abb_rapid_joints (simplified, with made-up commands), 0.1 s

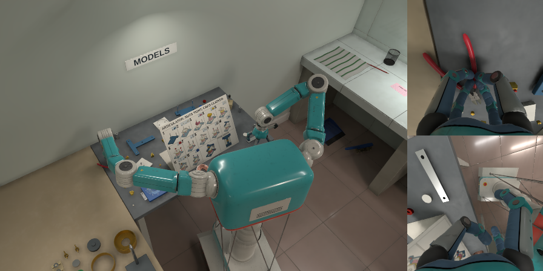R joints 119 56 -101 137 107 -62 -40, 292 -145 90, 0 0 -100, -71 70 0, 19, tips 0 23 85, 52 0 124, 0 56 123, -52 0 123. L joints 60 83 -65 63 -82 81 -33, 470 621 12, 0 0 -100, 89 -45 0, 5, tips 0 8 121, 11 0 122, 0 -11 122, -9 0 122. Torso joints 370. Base. Camera -664 512 1474, 61 -22 -77, -32 -95 2
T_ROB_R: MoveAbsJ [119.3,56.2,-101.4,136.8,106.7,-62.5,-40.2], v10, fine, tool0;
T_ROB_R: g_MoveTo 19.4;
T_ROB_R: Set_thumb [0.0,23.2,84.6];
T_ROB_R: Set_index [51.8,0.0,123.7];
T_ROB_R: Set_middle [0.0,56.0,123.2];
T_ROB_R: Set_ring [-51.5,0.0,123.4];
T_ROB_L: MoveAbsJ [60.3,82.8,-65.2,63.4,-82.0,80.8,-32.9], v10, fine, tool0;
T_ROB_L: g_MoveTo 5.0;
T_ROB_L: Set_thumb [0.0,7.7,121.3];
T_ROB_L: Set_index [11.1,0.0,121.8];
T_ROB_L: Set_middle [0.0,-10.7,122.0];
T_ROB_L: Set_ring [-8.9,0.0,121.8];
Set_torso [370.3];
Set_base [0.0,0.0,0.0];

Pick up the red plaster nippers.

T_ROB_R: MoveAbsJ [119.3,56.1,-101.4,136.7,106.8,-62.5,-40.2], v10, fine, tool0;
T_ROB_R: g_MoveTo 20.4;
T_ROB_R: Set_thumb [0.0,22.7,82.9];
T_ROB_R: Set_index [52.0,0.0,123.7];
T_ROB_R: Set_middle [0.0,56.4,123.1];
T_ROB_R: Set_ring [-52.0,0.0,123.7];
T_ROB_L: MoveAbsJ [60.1,82.5,-65.3,63.0,-82.0,80.7,-33.1], v20, fine, tool0;
T_ROB_L: g_MoveTo 0.0;
T_ROB_L: Set_thumb [0.0,3.7,119.3];
T_ROB_L: Set_index [3.1,0.0,117.8];
T_ROB_L: Set_middle [-0.5,-0.2,117.0];
T_ROB_L: Set_ring [0.1,0.0,116.8];
